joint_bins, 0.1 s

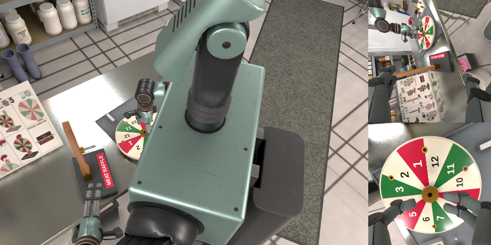R joints -24 30 107 29 -78 60, 301 -358 73, 4 4 -100, 62 -79 0, 47, tips 0 -33 130, 12 32 130, -12 32 131. L joints -34 1 132 53 -78 -72, 298 58 247, 28 -77 -57, -19 54 -82, 126, tips 0 75 145, 12 -74 147, -12 -74 147. Torso joints 931. Base. Camera 40 304 1127, 8 -58 -81, -97 -25 8

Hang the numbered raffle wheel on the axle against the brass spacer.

131 123 120 124 129 123 97 128 128 128 128 128 128 128 128 128 128 128 128 128 128 128 255 128 128 128 128 128 128 128 128 128 128 128 128 128
